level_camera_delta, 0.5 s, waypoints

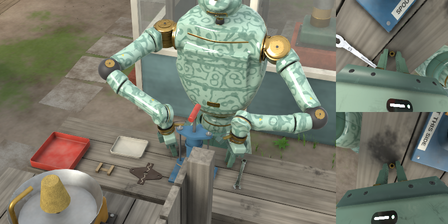R 3 1302 1455, 21 98 5, 19 1 -98, 22. L 226 1302 1383, -20 98 -3, -20 -1 98, 22. Base. Camera 1316, -1 60 80, 100 2 0

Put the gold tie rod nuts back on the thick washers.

R500500499500500500478 L499502500500500500478 B500500500
